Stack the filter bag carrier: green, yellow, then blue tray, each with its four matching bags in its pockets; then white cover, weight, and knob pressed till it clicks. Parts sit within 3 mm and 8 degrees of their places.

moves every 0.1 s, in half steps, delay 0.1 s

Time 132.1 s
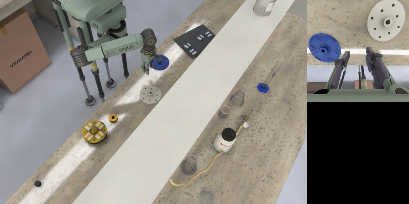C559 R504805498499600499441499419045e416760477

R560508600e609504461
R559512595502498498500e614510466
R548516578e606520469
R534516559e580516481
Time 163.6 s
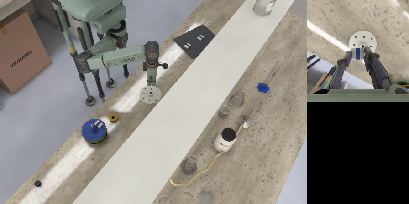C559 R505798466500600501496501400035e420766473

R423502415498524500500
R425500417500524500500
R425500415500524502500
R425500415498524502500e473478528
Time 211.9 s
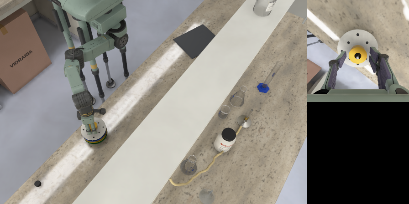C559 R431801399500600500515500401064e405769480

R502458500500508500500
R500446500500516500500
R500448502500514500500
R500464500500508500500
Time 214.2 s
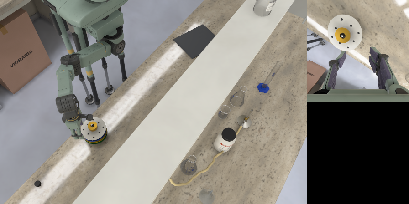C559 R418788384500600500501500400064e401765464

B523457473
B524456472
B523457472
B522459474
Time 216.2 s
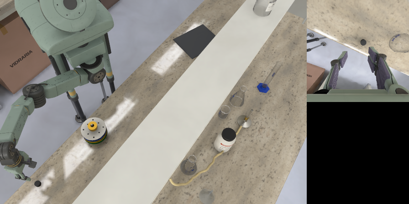C559 R367797337500600500483500402054e365770421

R505560475
R502538487
R501522494
R500510498
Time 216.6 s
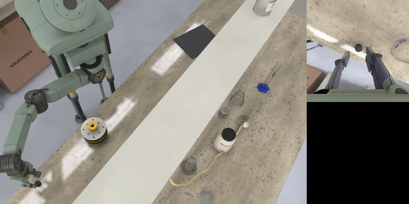C559 R368810332500600500483500401044e366776418

hold
hold
hold
R500500500
R500504500
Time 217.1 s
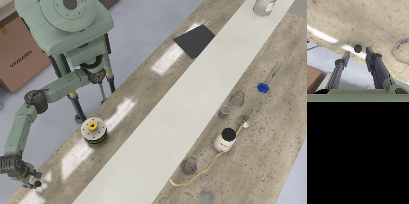C559 R368811332500600500483500401044e366777418

R498522500
R498540498
R498548498
R502546500500500500473
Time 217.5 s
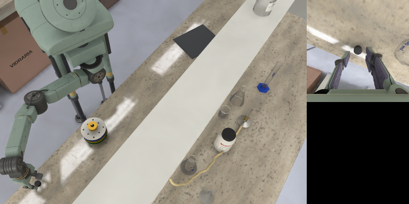C559 R368816332500600500483500401044e364779418

R500530500
R500518500
R498508500
hold
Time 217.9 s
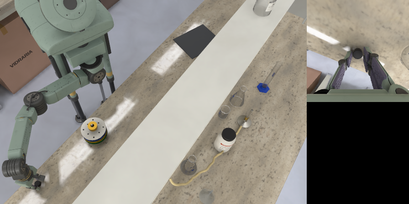C559 R368822332500600500483500401028e362782419

hold
R500486500
R500470500
R502446502500502498500
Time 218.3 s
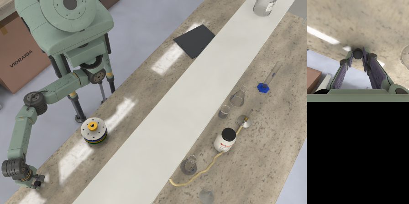C559 R368820332500600500483500401026e362782419

R507430505500504498500
R512422508500508500500
R519428513500514502500
R524436520500520500500
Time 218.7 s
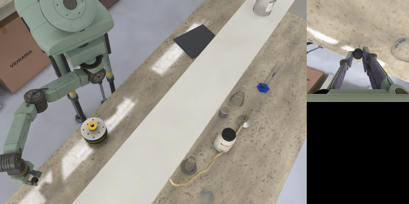C559 R370806333500600500479500402026e365775419

R531444525500522500500
R538450529500524500500
R548454536500524500500
R555462542500526500500e489470527
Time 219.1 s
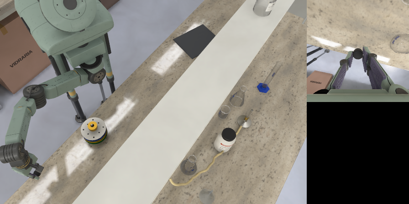C559 R377795338500600499464499407026e366769421

R560468548502526498500e488466531
R571478552502530498500e488472531
R576486557502532498500e484490523
R583492563502534500500e484498521
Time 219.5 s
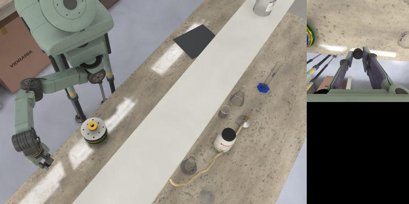C559 R390789348500600499446499416026e363763427

R586494565502536498500e487498515
R590498566502536498500e492500510
R590500566502536498500e496506501
R590502566502536500500
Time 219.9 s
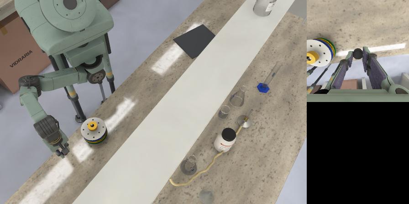C559 R409788363500600499425499434026e360763431

R592500568502536500500e505498495
R590500568502534498500e510498490
R588500567502530498500e513500485
R578500558502522498500e517500481
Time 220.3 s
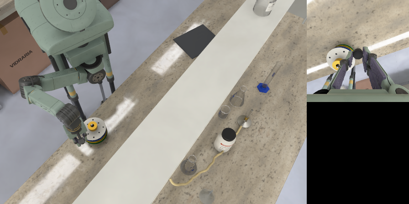C559 R425789376500600499412499452026e361762430

R564498545500512498500e517502481
R544500530e513502485
R526502517
R514500510
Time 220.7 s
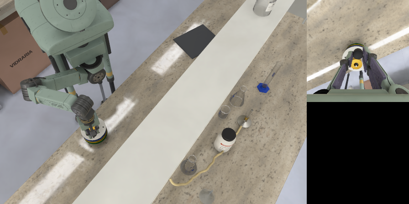C559 R437789384500600499409500459026e364762427

R507500505
hold
hold
hold
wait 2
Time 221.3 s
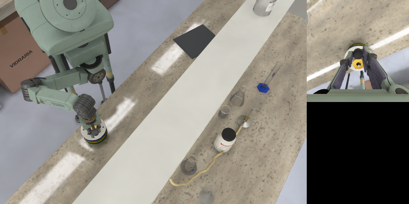C559 R438789385500600499409500459026e365761426

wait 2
R488500523
R478500545
R469500561
R467502563
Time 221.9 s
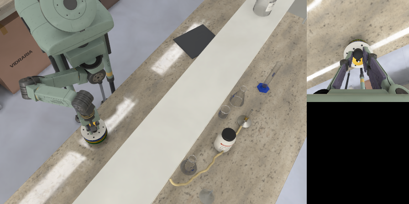C559 R435789391501600499409500459026e362762429

R475514548502500502500
R485522529
R496526511
R498522502
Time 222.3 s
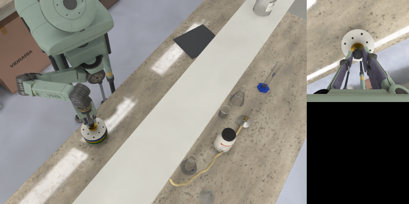C559 R431792399500600499409500459026e356764435

R500518500
R500520500
R500528500
R500528500
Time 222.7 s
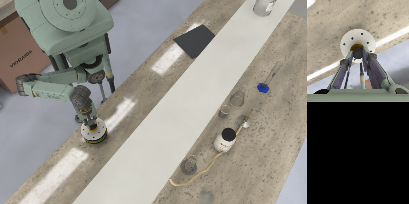C559 R431795399500600499409500459026e355766436

R498528500e495504505
R498534500e494500509
Re493504507
hold
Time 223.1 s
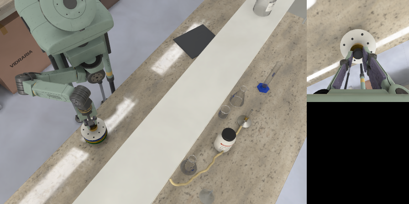C559 R431795399501600498409500459026e354765437

hold
hold
R498524500
R498514500
R498506500
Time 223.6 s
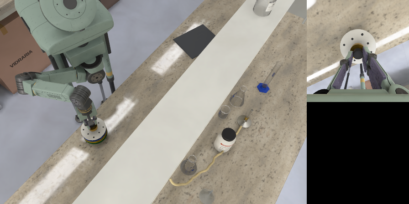C559 R431795399501600498409500459026e354765437

R498500502
R498498502
hold
hold
R498500502500500500534
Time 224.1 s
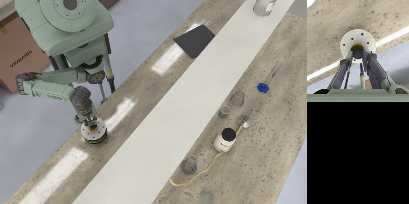C559 R431795399500600500409500459026e354764437

hold
hold
hold
hold
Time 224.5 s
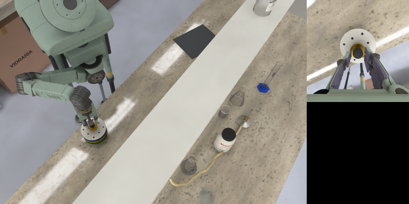C559 R431795399501600499409500459041e354764437

hold
hold
hold
R500482502
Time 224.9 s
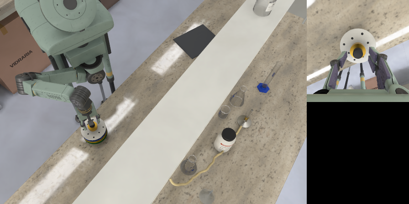C559 R431795399500600500409500459060e354764437

R500464508500500500530
R499458527
R497466545e494494513
R493478569e486502521
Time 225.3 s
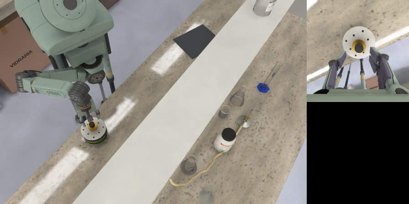C559 R431789403500600499409500459068e355762438

R491490579e481506528
R493496581e480500534
R495498570
R495498550
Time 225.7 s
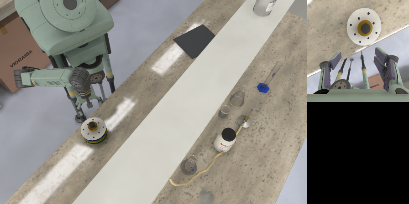C559 R429786418500600499409500459090e351762444

R496500531
R499500515
hold
hold
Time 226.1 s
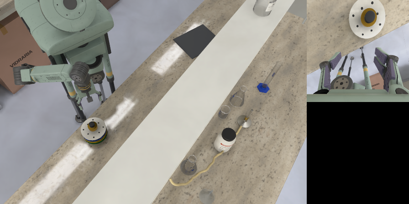C559 R429786424500600499409500459090e349762448

hold
hold
hold
hold
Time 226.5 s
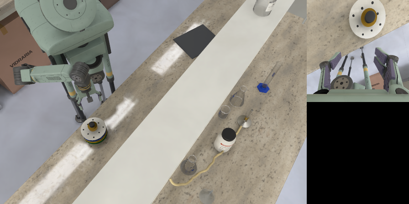C559 R429786424500600500409500459090e349762447

hold
hold
hold
hold
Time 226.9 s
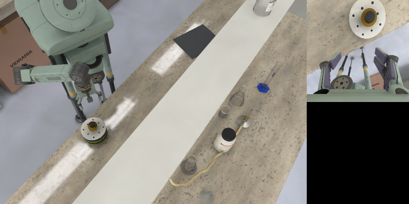C559 R429786424500600500409500459090e349762447

done
